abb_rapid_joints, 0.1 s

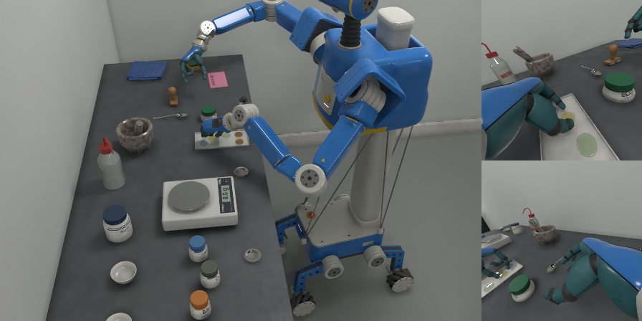R joints 30 90 -34 99 138 -40 4, 563 -303 110, -7 76 -65, 99 10 1, 41, tips 15 9 124, 15 85 125, 7 44 74. L joints 42 34 -41 114 36 -68 66, 557 -33 24, 2 -48 -88, -98 16 -11, 14, tips 15 -27 124, 15 -67 125, 6 -44 73. Torso joints 568. Base. Camera 796 1480 1176, -17 -75 -64, -97 25 -3
T_ROB_R: MoveAbsJ [30.4,89.6,-34.4,98.7,138.2,-40.3,3.9], vmax, fine, tool0;
T_ROB_R: g_MoveTo 40.6;
T_ROB_R: Set_thumb [15.0,8.8,124.3];
T_ROB_R: Set_index [15.2,85.3,125.4];
T_ROB_R: Set_middle [6.6,43.6,74.2];
T_ROB_L: MoveAbsJ [42.3,34.3,-41.5,114.2,35.6,-67.6,65.6], vmax, fine, tool0;
T_ROB_L: g_MoveTo 14.1;
T_ROB_L: Set_thumb [15.2,-26.7,124.1];
T_ROB_L: Set_index [15.1,-67.5,125.1];
T_ROB_L: Set_middle [6.5,-44.1,73.4];
Set_torso [567.9];
Set_base [0.0,0.0,0.0];

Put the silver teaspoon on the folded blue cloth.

T_ROB_R: g_MoveTo 40.9;
T_ROB_R: Set_thumb [15.0,8.5,124.3];
T_ROB_R: Set_index [15.1,85.5,125.4];
T_ROB_R: Set_middle [6.6,43.6,74.3];
T_ROB_L: MoveAbsJ [43.5,34.4,-40.7,114.7,36.8,-69.0,65.8], vmax, fine, tool0;
T_ROB_L: g_MoveTo 14.3;
T_ROB_L: Set_thumb [15.4,-26.5,124.1];
T_ROB_L: Set_index [15.0,-67.6,125.1];
T_ROB_L: Set_middle [5.7,-43.4,73.9];
Set_base [0.0,-0.2,0.0];
